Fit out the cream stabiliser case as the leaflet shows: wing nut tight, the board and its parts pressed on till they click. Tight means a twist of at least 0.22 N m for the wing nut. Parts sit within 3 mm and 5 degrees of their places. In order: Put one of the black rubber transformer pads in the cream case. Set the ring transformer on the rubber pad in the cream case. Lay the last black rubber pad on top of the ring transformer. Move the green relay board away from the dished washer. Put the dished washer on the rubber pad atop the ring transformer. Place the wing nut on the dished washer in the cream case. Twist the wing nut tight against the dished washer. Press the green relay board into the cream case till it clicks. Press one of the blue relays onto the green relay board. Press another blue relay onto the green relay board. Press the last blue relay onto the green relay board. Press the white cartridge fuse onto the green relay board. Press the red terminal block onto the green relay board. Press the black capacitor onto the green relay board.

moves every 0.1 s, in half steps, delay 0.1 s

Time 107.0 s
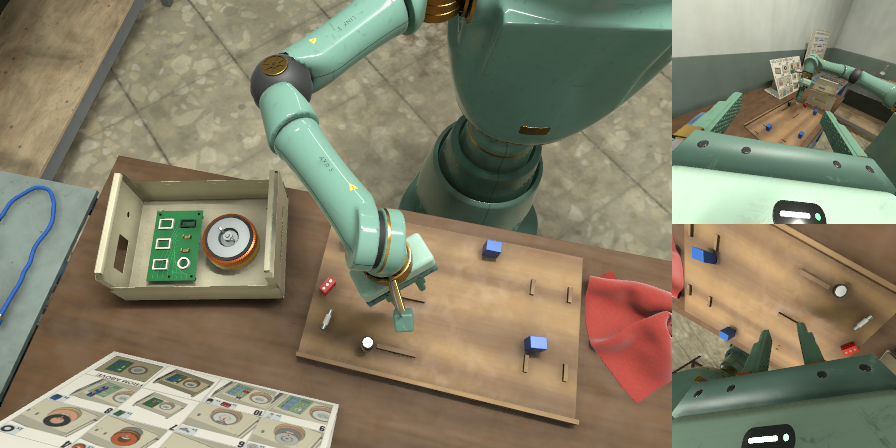C566 R527685304528596497416523450036e478640370 L647617328410513459459507591110e706680368

R630528464472440480500
R630526464471440479500
R630526464469442480500
R627526467468444482500
R616524470468450482500
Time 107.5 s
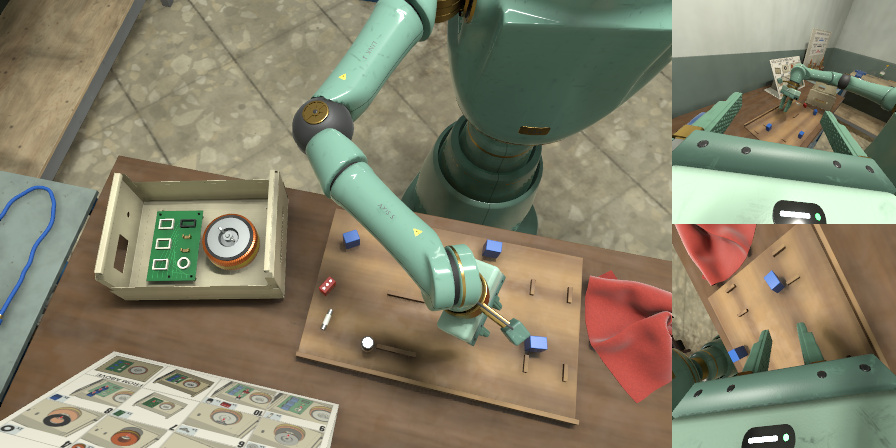C566 R560692295546589495458517411036e494648357 L647617328410513458459507591110e706680368

R601522472471458484500
R567524482480472490500
R535524491487486494500
R514518496
R504506498
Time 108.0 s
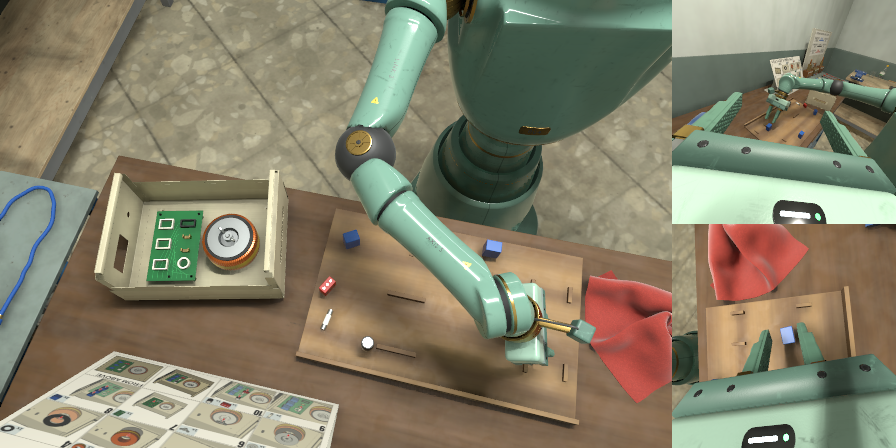C566 R581699289557582495490500400036e507655351 L648617328410513459459507591110e706680368

hold
hold
R500518503
R499538504
R500546503
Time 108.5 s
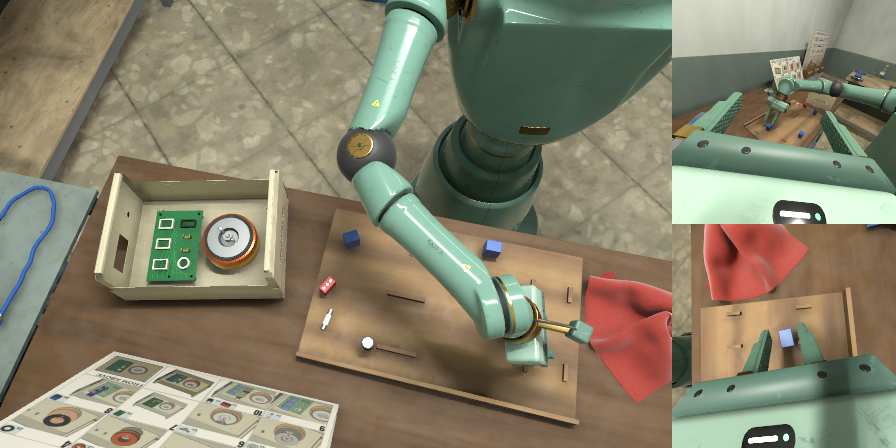C566 R581702289557582494491500400036e508656351 L647617328410513459459507591110e706680368

R500542500500498500500
R500534500
R500524500500500500500
R499512501
hold
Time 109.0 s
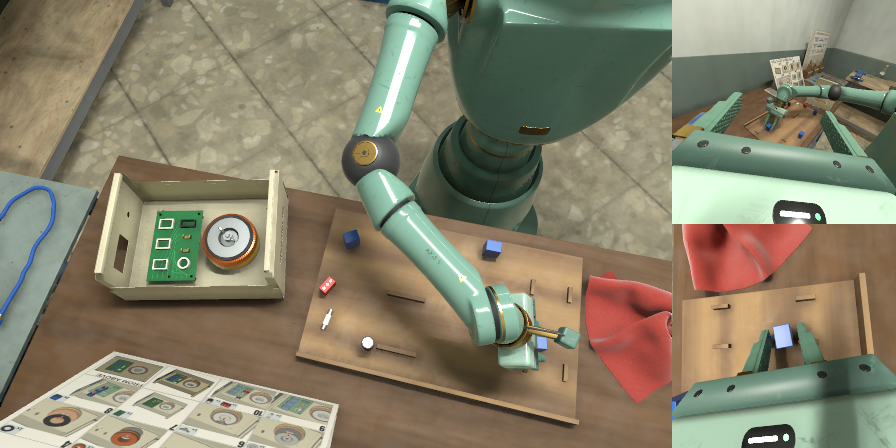C566 R581711289557582495491500400036e510661352 L647617328410513459459507591110e706680368

hold
R500500500500500500464
hold
hold
hold
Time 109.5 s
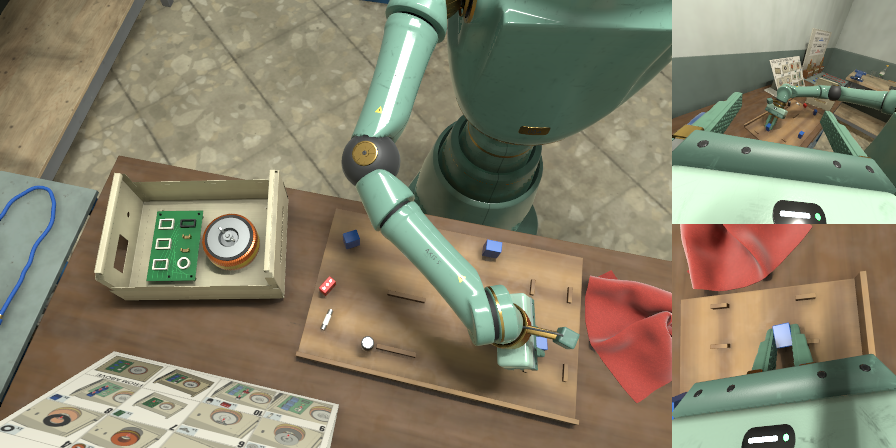C566 R581711289557582495491500400020e510661352 L647617328410513459459507591110e706680368

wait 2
R500472503
R494448503501502501500
R475440507507510504500
R451448515515522508500
R413456524525536514500
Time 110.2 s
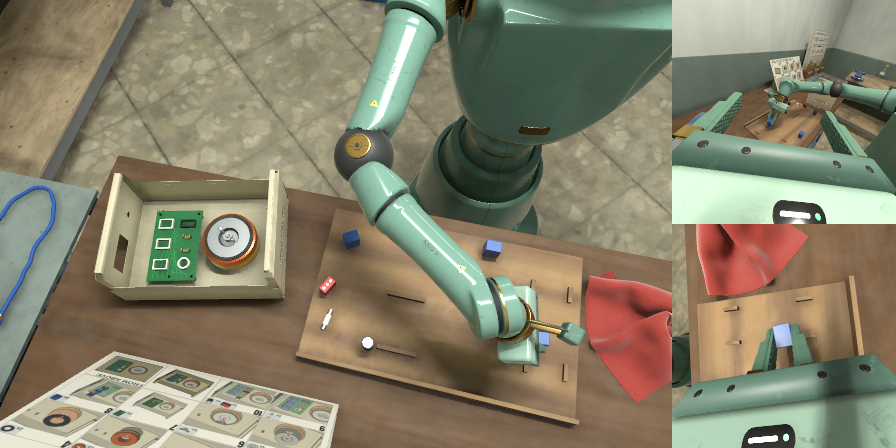C566 R578702290555583495486503401020e507657352 L648617328410513459459507591110e706680368

R387460533531548520500
R373460536531556523500
R372462538530558524500
R372462538528558523500
R370462536527560524500
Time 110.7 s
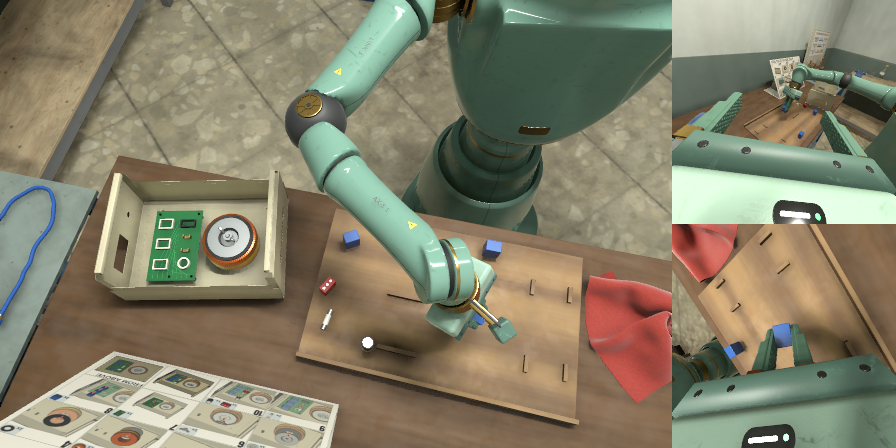C566 R549692298537593494442519421020e489646360 L647617328410513459459507591110e706680368

R367462536524564524500
R370462536518564525500
R372462538515564525500
R370460536513564525500
R370462536510564525500
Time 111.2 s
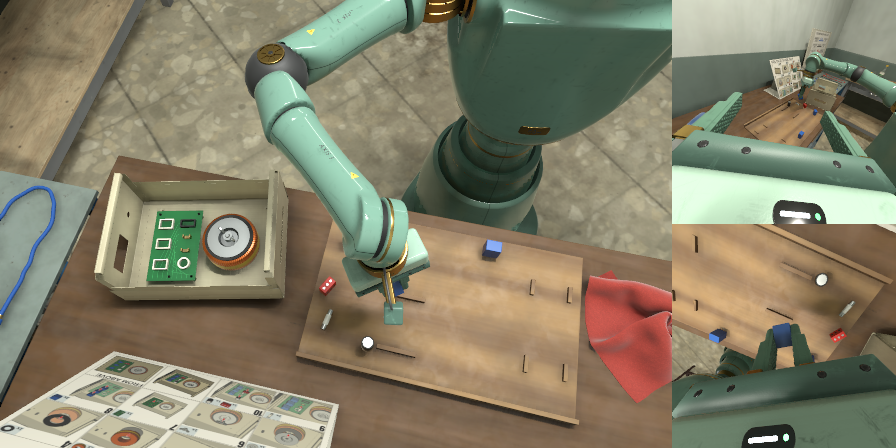C566 R515682307515599495406513468020e475636373 L647617328410513459459507591110e706680368

R367460536507566525500
R369460538504566525500
R367462536501566525500
R366470538498568526500
R366482538494568524500
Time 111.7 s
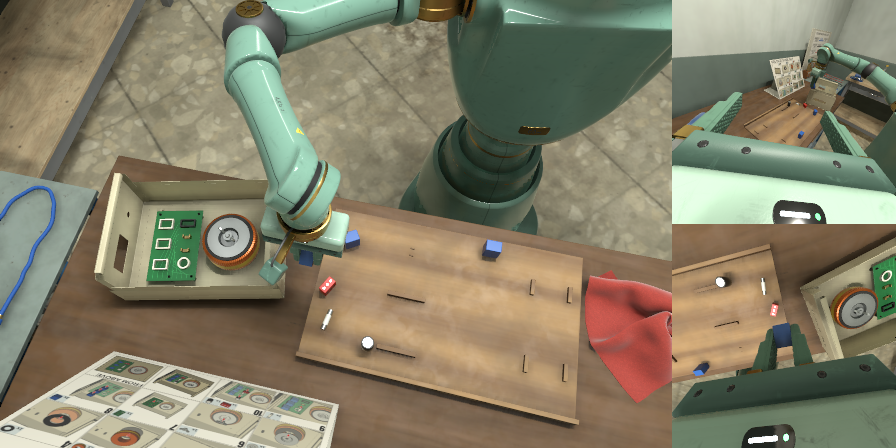C566 R481672317492600497404493527020e467629386 L647617328410513459459507591110e706680368

R367500536490566526500
R367520536489564527500
R371542535484562526500
R376554533483560525500
R378562533481558524500
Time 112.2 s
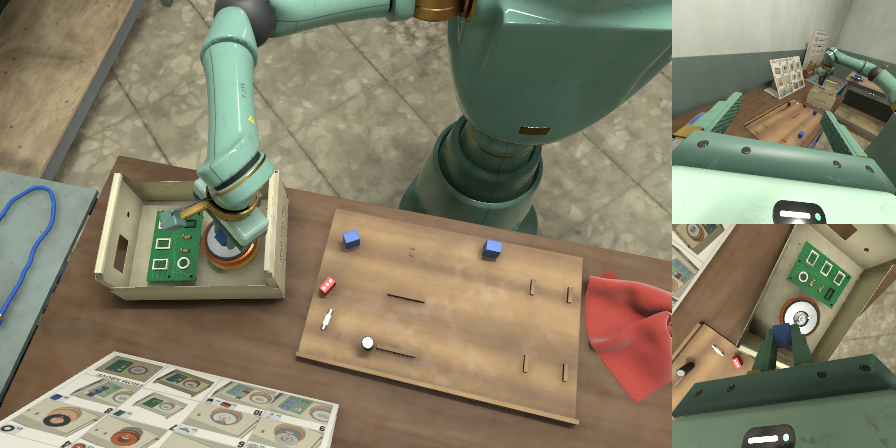C566 R448677326469595498438481576020e462631398 L647617328410513459459507591110e706680368

R381564533479554524500
R383566534474554525500
R386564534473552524500
R394560531474546523500
R412554526478536518500
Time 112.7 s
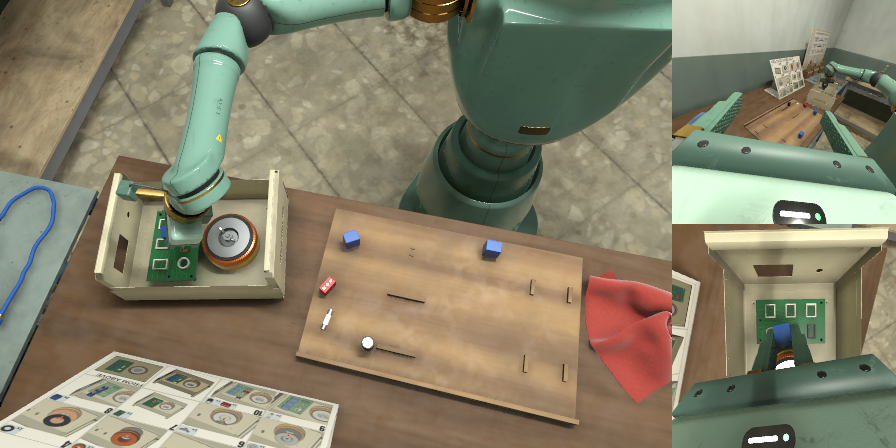C566 R418693335450586500484491598020e460638405 L647617328410513459459507591110e706680368

R446550516485522511500
R476546508492510506500
R494528503
hold
R500500500
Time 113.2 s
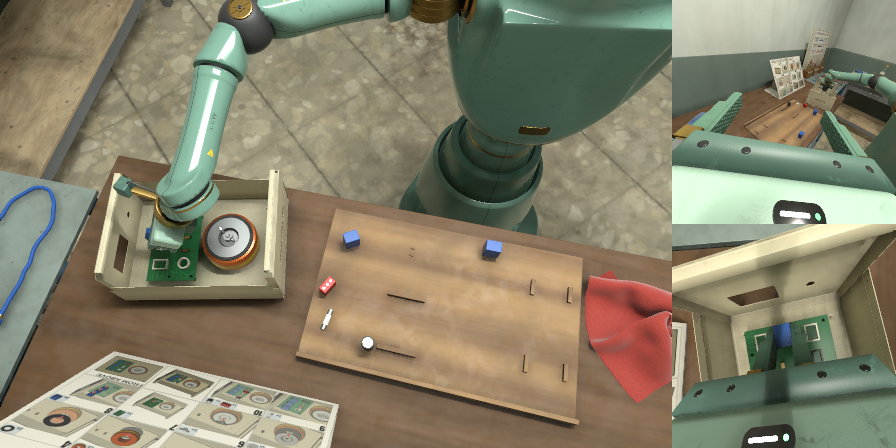C566 R408703337443582499498499600020e460642405 L647617328410513459459507591110e706680368

hold
R500502500
R500510500
R501518499501500501500
R500520500
R499518499
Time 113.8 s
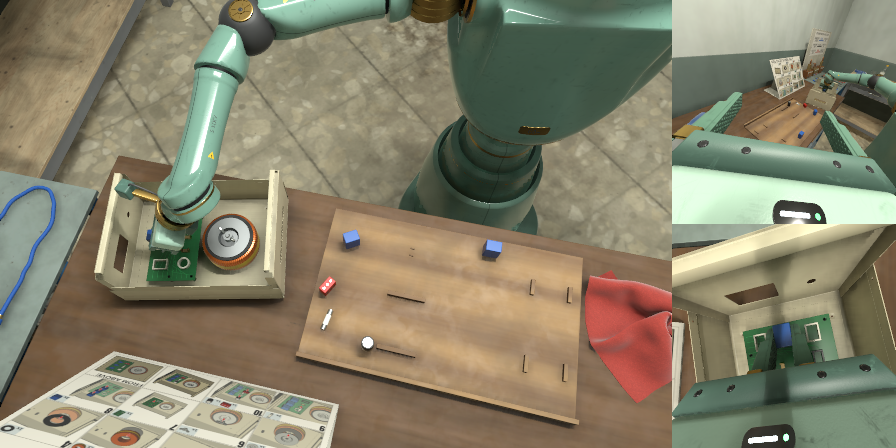C566 R408705337443582500498499600020e460643404 L647617328410513459459507591110e706680368

R497518500
R496520502500500500500
R496518502
hold
hold
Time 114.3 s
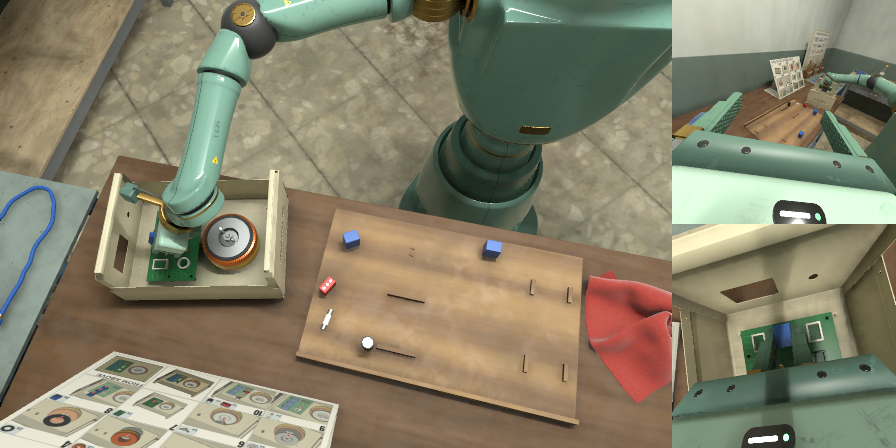C566 R408708337442581499498499600020e460644403 L648617329410513459459507591110e706680368

R499510501
R500504500
R501500501
R501498501
R501496501
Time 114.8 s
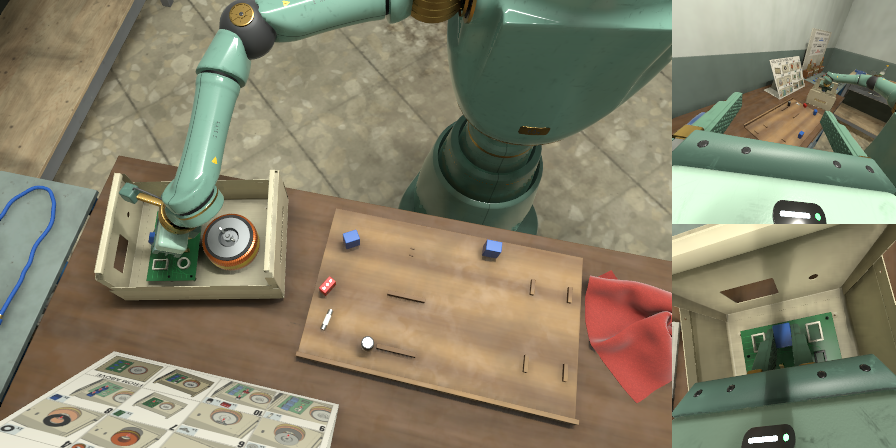C566 R408708337442581500498499600020e460643404 L647617328410513459459507591110e706680368

hold
hold
R501498501
R501500501500500500514
R501500501500500500510
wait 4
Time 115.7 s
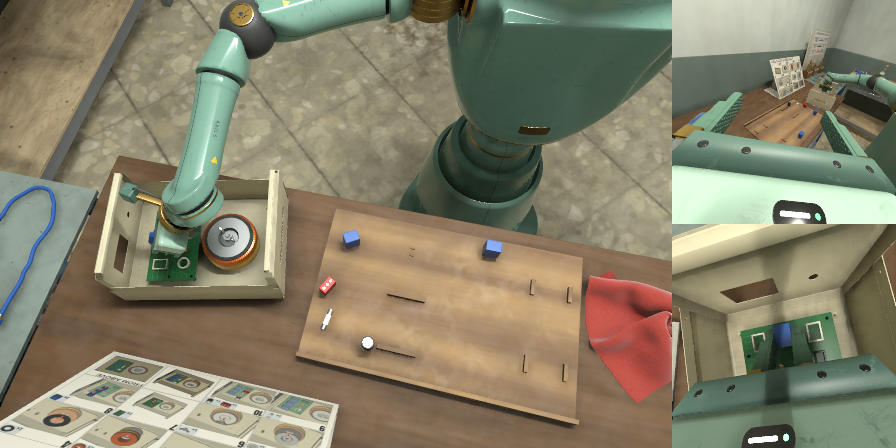C566 R408708337442582500498499600027e460643404 L647617328410513459459507591110e706680368

R500494500
R499470499
R501444499
R516428501506492497500
R535428500510484492500
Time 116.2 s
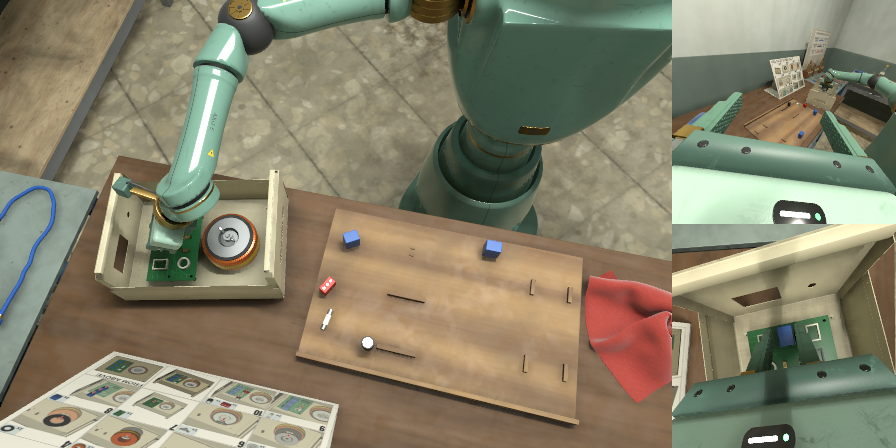C566 R409700337443582500498499600030e460642405 L647617328410513459459507591110e706680368

R571434499519468485500
R602440498527454479500
R620444498528444474500
R627448496527438473500
R630450499524436473500
